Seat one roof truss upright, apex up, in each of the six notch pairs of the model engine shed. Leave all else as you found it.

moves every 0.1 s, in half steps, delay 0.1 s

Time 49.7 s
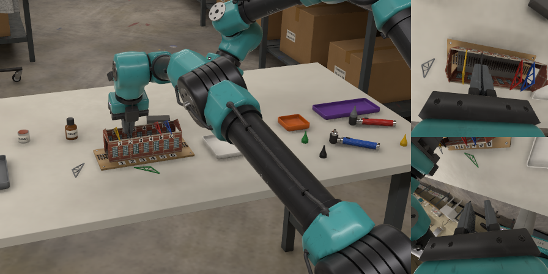C526 R505651604453579461576559527022 L452676614489595530594500534002

L498504499498494499500
L499504498498492499500
L499504498
L498502499500496500500
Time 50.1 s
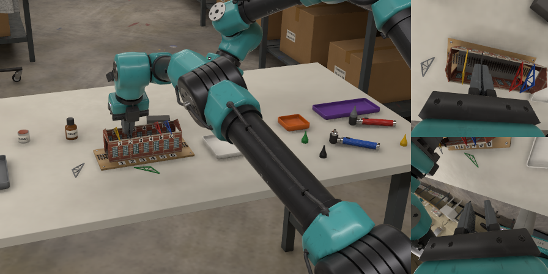C526 R505651604453579461576559527022 L452677614488595530593500537002

L498502499500498500500
L498504499502504501500
L498504499504508501500
L498504499502510501500
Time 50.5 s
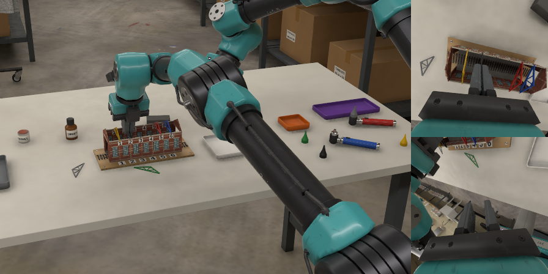C526 R505651604453579461576559527022 L452677613488595530593500538002

L498504499502508501500
L498504499501506502500
hold
L498500499500500500500
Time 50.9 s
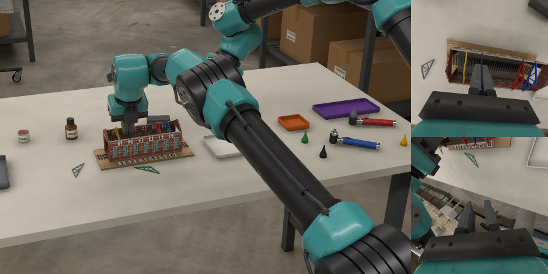C526 R505651604453579461576559527022 L452677613489594532595500533002

L499500502500498500500
L499502502500496500500
hold
L500504500
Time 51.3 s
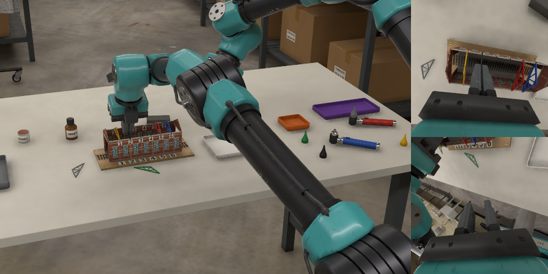C526 R505651604453579461576559527022 L452677613489594532594500534002

hold
hold
L500500500
hold
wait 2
